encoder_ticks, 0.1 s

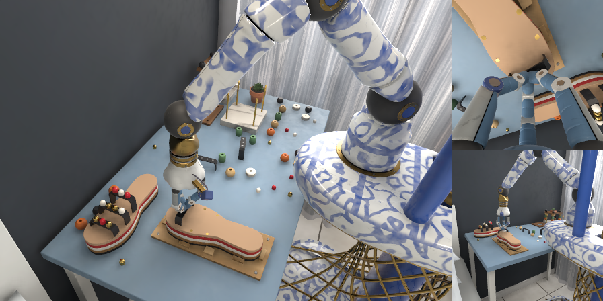R joints -39 41 0 101 0 38 7, 426 305 872, 1 1 -100, 84 54 1, 0, tips 0 -4 145, 5 4 145, -5 4 145. Torso joints 565. Base. Camera 145 742 1490, 29 -70 -65, -90 -43 6
1599,2514,2052,3198,2046,2475,2126,0,0,-4,145,5,4,145,-5,4,145,565,0,0,2048

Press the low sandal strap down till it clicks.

1601,2493,2052,3207,2045,2488,2125,50,0,22,124,-28,-16,110,28,-16,110,564,0,0,2048
